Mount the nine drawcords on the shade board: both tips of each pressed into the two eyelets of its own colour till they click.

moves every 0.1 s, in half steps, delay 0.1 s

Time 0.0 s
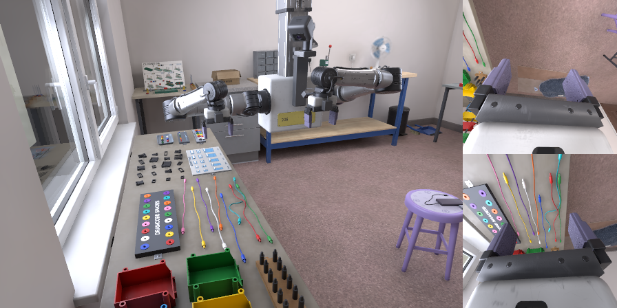C522 R481593535500600500597500524094e428578589 L581583525500600500597500524094e657548555

hold
R500496500 L500496500
R500488500e500488500 L500488500e500488500
R500476500e500474500 L500476500e500474500
R500462500e500462500 L500464500e500462500
R500454500e500458498 L500454500e500456500
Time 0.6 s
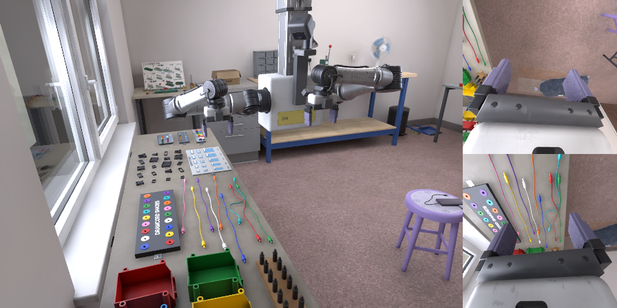C522 R481591535500600500597500524094e428576589 L581581525500600500597500524094e657546555

R500444500e501452496 L500442500e500450502
R500448500e500452498 L500446500e500452502
R500458500e500458500 L500458500e500458500
R500462500e500460500 L500462500e500460500
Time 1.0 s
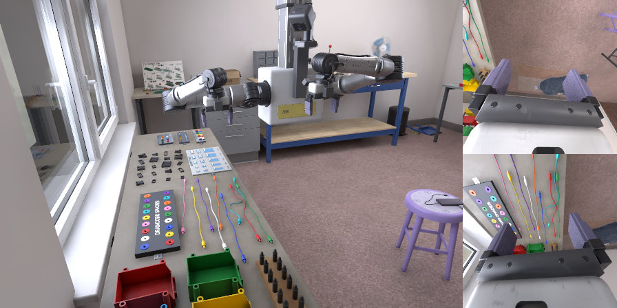C522 R481580535500600500597500524094e428567588 L581570525500600500597500524094e656536555

R500460500e500460500 L500462500e500460500
R500460500e500460500 L500458498e500460500
R500458500e500458500 L500460500e500460500
R500460500e500460500 L500462500e500462500
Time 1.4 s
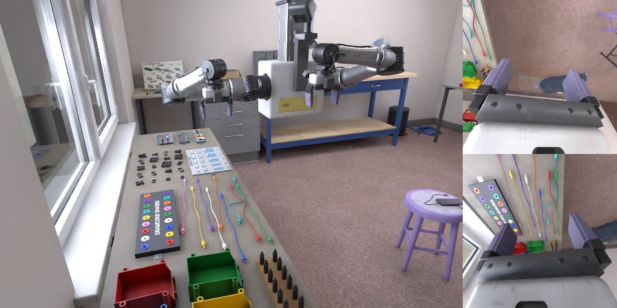C522 R481572535500600500597500524094e428558588 L581562525500600500597500524094e656528555

R500464500e500462500 L500464500e500464500
R500464500e500464500 L500464500e500464500
R500466500e500464500 L500464500e500464500
R500464500e500464500 L500464500e500464500
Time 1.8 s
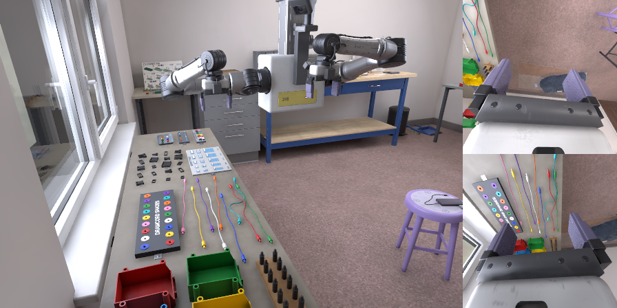C522 R481564535500600500597500524094e428550589 L581554525500600500597500524094e656520555

R500462500e500464500 L500462500e500462500
R500462500e500462500 L500462500e500462500
R500464500e500462500 L500464500e500462498
R500464500e500460502 L500464500e500460498
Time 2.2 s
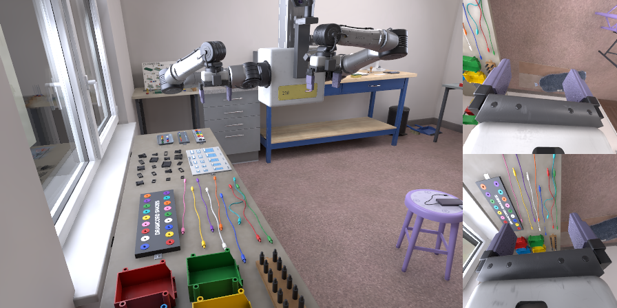C522 R481556535500600500597500524094e428543588 L581546525500600500597500524094e656512555

R500466500e499458504 L500466500e502460499
R500476500e499468504 L500476500e502470499
R500488500
L500498500
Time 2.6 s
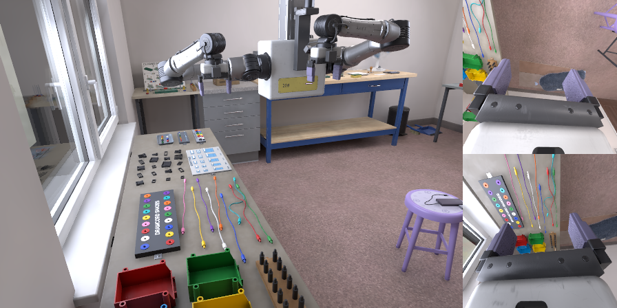C522 R481550535500600500597500524094e428535589 L581540525500600500597500524094e657505555

hold
L500496500
hold
hold
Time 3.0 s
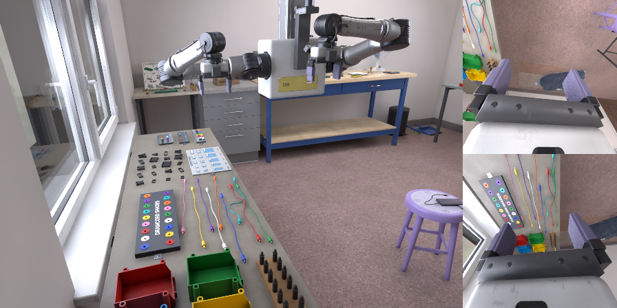C522 R481550535500600500597500524094e428535589 L581540525500600500597500524094e657505555

B504500495
B512500485
B523500472
B534500460
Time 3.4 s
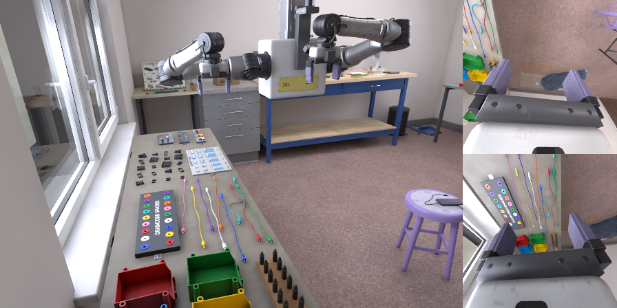C522 R479550535500600500598500522094e427535590 L579540522500600500598500521094e656505552

B543501450
B551504441
B558506433
B564509426
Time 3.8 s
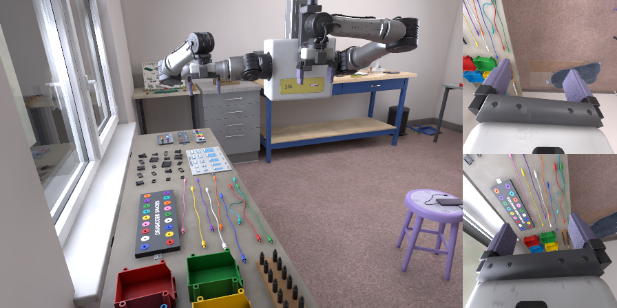C522 R469550532500600500600500507094e426535594 L567540505500600500600500506094e648504526

B568513421
B570518418
B569522418
B566525419
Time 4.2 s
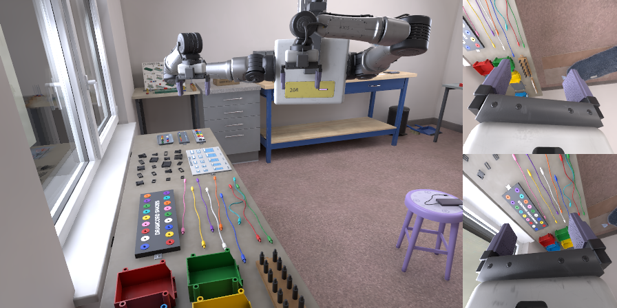C522 R460550531500600500599500484094e431535600 L548539482500600500599500484094e632504485

B562528422
B555529427
B548529434
B540527443
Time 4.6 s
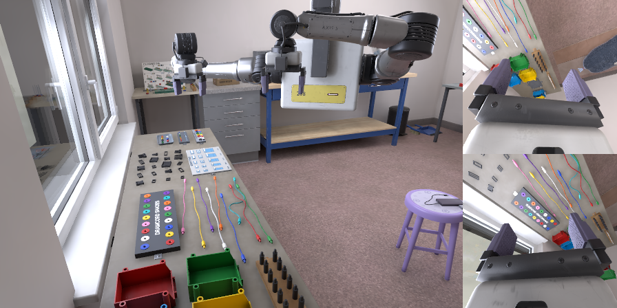C522 R457550532500600499593500463094e443535607 L533539466500600500593500463094e613504450

B532523453
B524518463
B515513475
B507507488
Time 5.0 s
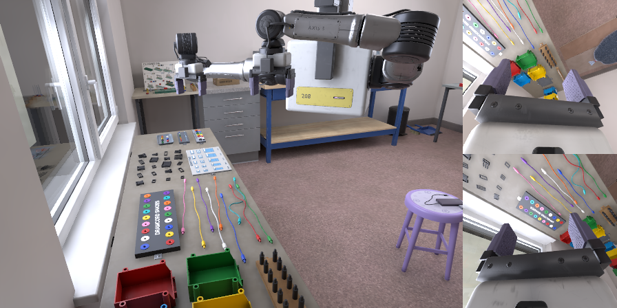C522 R457550535500600499588500452094e454535610 L524539459500600500587500451094e601504431

hold
hold
hold
hold
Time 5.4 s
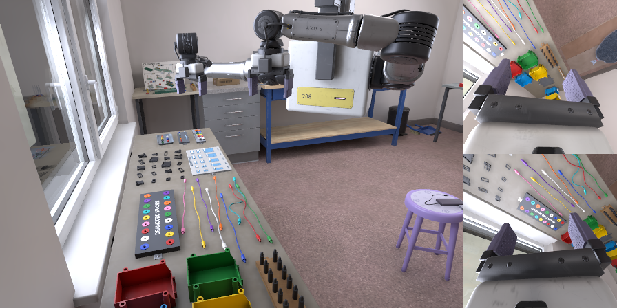C522 R457550536500600500587500451094e456535611 L523539459500600500587500450094e599504429

hold
hold
hold
hold
R500502500
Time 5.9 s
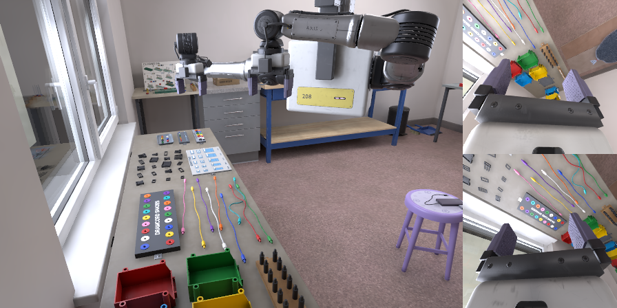C522 R458550535500600500587500451094e456535611 L524539459500600500587500450094e599504429

R498504501
R498506501500500498500
R498508501503500497500
R498510501
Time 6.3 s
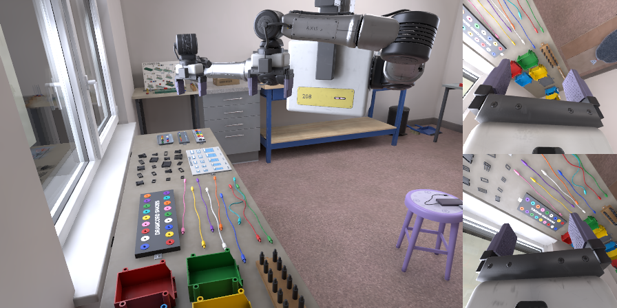C522 R457550536501600500587499451094e457535611 L524539459500600500587500450094e599504429

R495514503503502497500
R495516503501502494500
R493518503503502495500e502514500 Le500500500
R493520503503500495500
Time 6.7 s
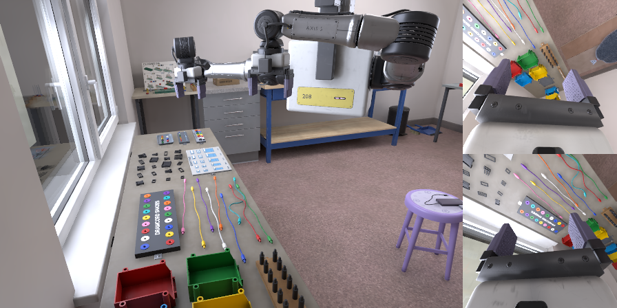C522 R456553536504600502587497450094e457536612 L524539459500600500587500450094e599504429

R493522503503500495500
R495528505504500493500
R495530505504500493500e503518503
R495532503504500491500e501522496
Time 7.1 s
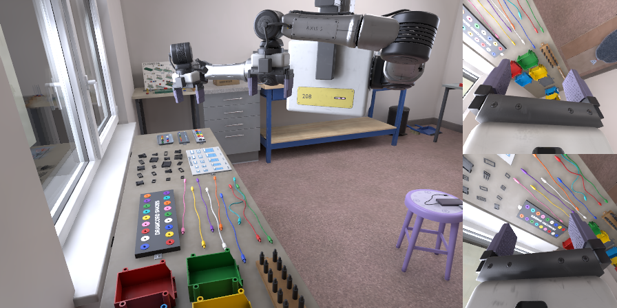C522 R455559537509600504586495450094e457538612 L524539459500600500587500450094e599504429

R496534501504500491500e500522498
R495536503504500491500e502520500
R497540503505498489500e502522500
R498542501505498489500e501522496
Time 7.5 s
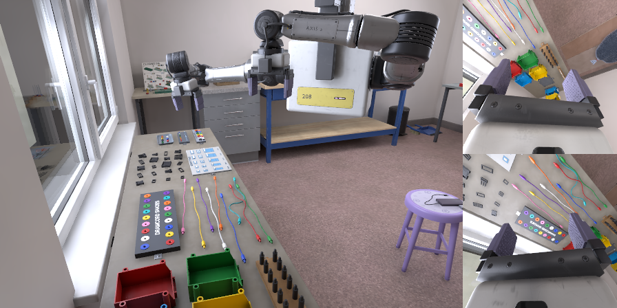C522 R454566537515599507586490450094e457542612 L524540459500600500587500450094e599505429

R500544498507498489500e499524494
R501546496507498489500e498528489
R503548497505496489500e499526487
R505550497505494487500e499526487
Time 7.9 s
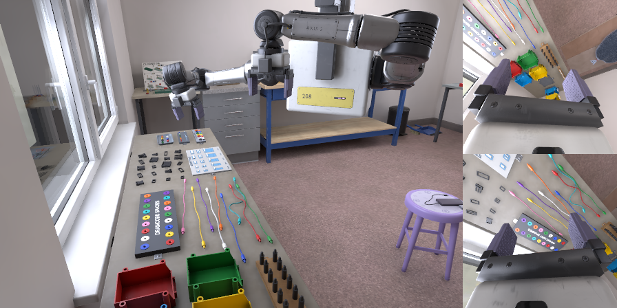C522 R454575537523596512586485451094e457547610 L524540459500600500587500450094e599504429

R507552496507494487500e498524489
R510554492507494487500e497526485
R512554491507492489500e496524481
R513554489507490487500e497530479
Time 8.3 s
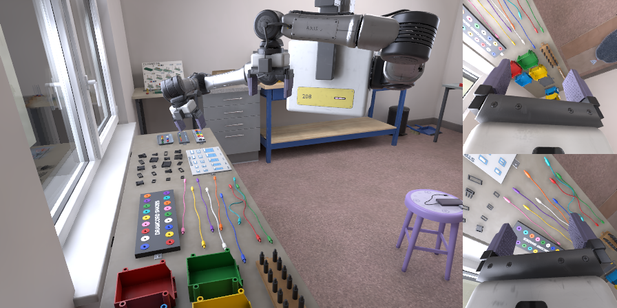C522 R456586536531593518586480454094e457552608 L524539459500600500587500450094e599505429

R515552487507490487500e495526476
R515552487509490490500e494524472
R517552488509488490500e494522472
R520552486509486490500e493520470
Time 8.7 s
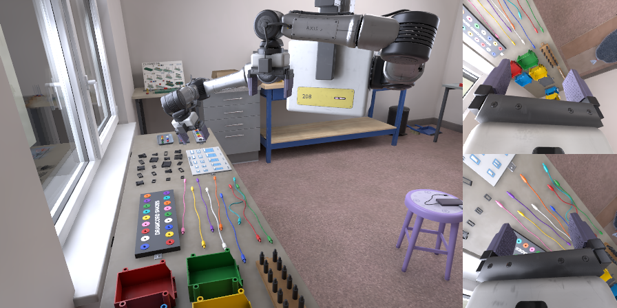C522 R459597533537589526588475459094e456558603 L524539459500600500587500450094e599505429

R520552486508486492500e493518468
R520550486510486492500e492514465
R519546488510484492500e492512463
R517544490512484494500e490508463
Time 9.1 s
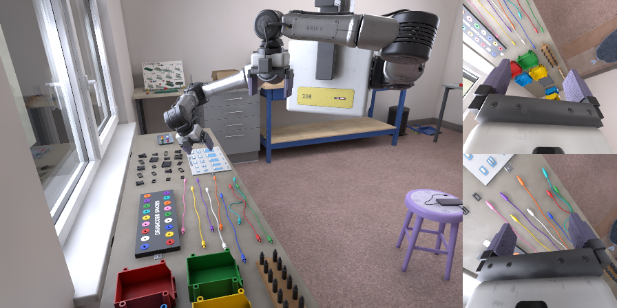C522 R463607530540585535590472466094e454562596 L524539459500600500587500450094e599504429

R516542491511484496500e491506461
R514540493511482496500e491504461
R510536494511482496500e491500461
R507534496513482499500e491500459
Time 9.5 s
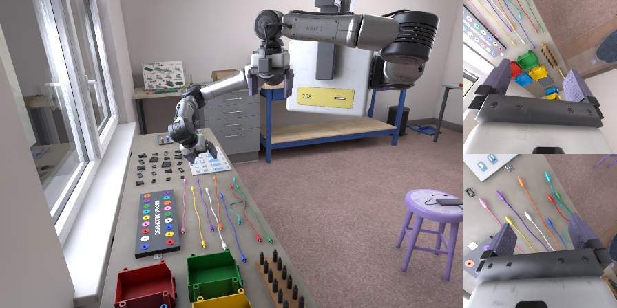C522 R466616529537580547593471476094e452563588 L524539459500600500587500450094e599504429

R505530497514482501500e489492458
R502528500514482501500e491492461
R496526501514484503500e490488463
R492522506513484505500e492486465
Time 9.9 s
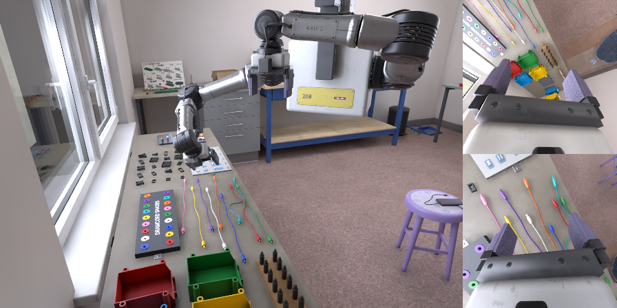C522 R467622528531575559595473485094e450562580 L524539459500600500587500450094e599504429

R488518507513484505500e492484465
R484514509513484505500e492480465
R479512510513486507500e492480465
R477508511515486507500e493478470
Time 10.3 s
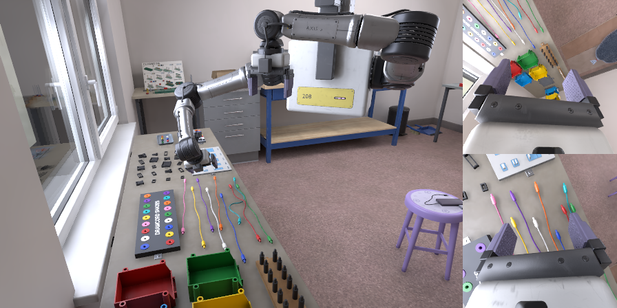C522 R464626530521570569597478493094e449559573 L524539459500600500587500450094e599504429

R475506513515488507500e493478468
R472502514515488507500e494474474
R470498516512488509500e494474480
R467496517512490509500e495474478
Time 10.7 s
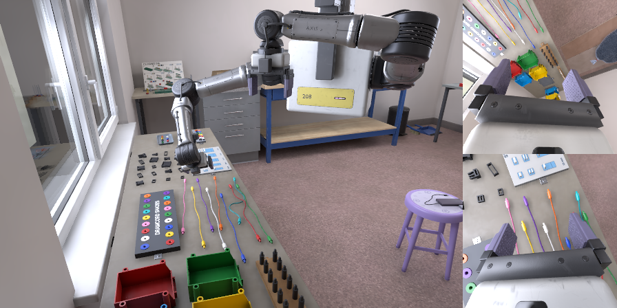C522 R459627533511563577599484500094e447554566 L524539459500600500587500450094e599505429

R465494517512490509500e495472478
R465492517512492509500e496474483
R468490515510492509500e497476487
R470488516510494509500e497476485
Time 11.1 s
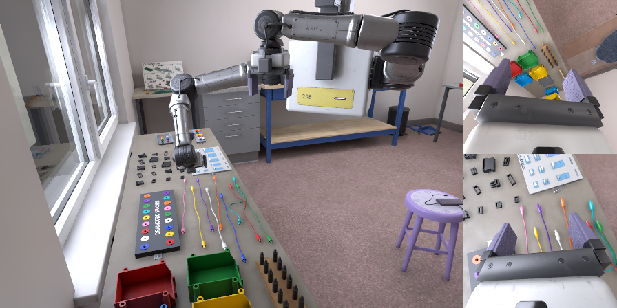C522 R452625536502557582599490505094e446549562 L524539459500600500587500450094e599505429

R470488516510494509500e497474485
R470488514508494508500e498480489
R472488514508496508500e499484496
R475488513506496508500e499484496
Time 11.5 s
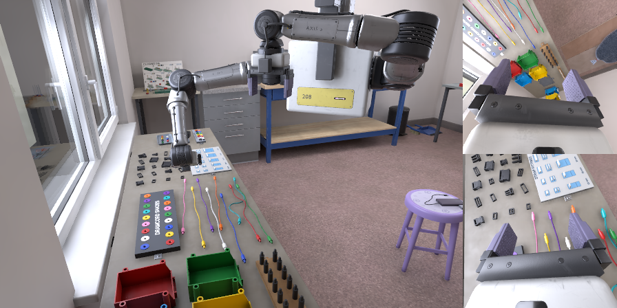C522 R445623539495551586599495509094e446544560 L524539459500600500587500450094e599505429

R479488512507498506500e499486494
R481488510505498503500e499484494
R486492507505498503500e499486494
R488494506503498503500e499492494
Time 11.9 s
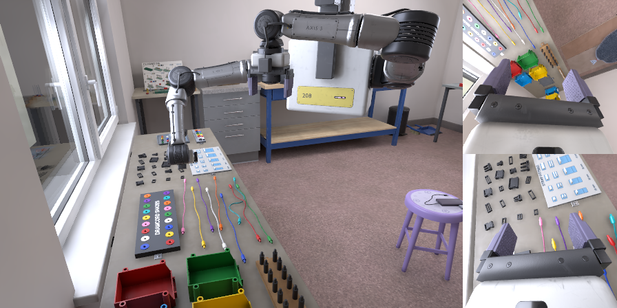C522 R441621542492547588599498510094e446541559 L524539459500600500587500450094e599504429

R493494504503498503500e500494500
R495496503e500496500
R498500501e500498500
hold
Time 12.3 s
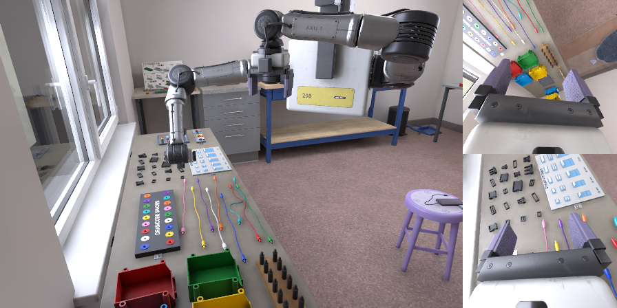C522 R440620542490545589599500511094e445540558 L524540459500600500587500450094e599504429

hold
hold
R498548500500500500460 L532500485
R498596500500500500460e510566463 L565502468
